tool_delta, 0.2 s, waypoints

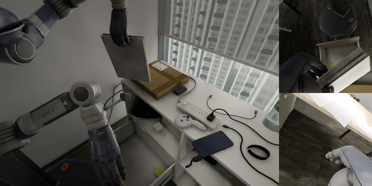R -108 477 229, 1 100 3, 38 2 -93, 96, tips 15 -12 123, 21 106 124, 4 106 125, -13 107 122, -28 104 102. L -96 275 696, 20 87 45, 35 -49 80, 19, tips 17 -33 123, 22 -67 125, 5 -67 125, -12 -66 121, -27 -64 109. Camera 1287, -5 66 75, 100 7 0

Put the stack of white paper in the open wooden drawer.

R500500500500500500500 L534444503501517469485t503462479i499525491m500511495r500503499l500500500
